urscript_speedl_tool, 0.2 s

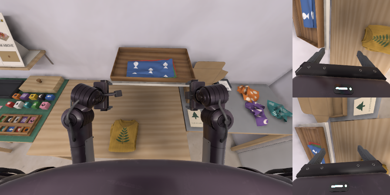R 214 463 337, -1 81 59, 1 59 -81, 107. L -185 463 335, 5 81 59, 0 59 -81, 106. Base. Head 0 55. Camera 1643, 0 82 57, 100 0 0

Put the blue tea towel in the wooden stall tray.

speedl(in_tool([0.029, 0.077, 0.057, -0.05, 0.03, -0.03]), a=5) # right
rq_move(1) # right
speedl(in_tool([-0.042, 0.079, 0.057, -0.03, 0.02, -0.01]), a=5) # left
rq_move(0) # left
set_base([0.000, 0.000, 0.00])
set_head([0.00, 0.00])
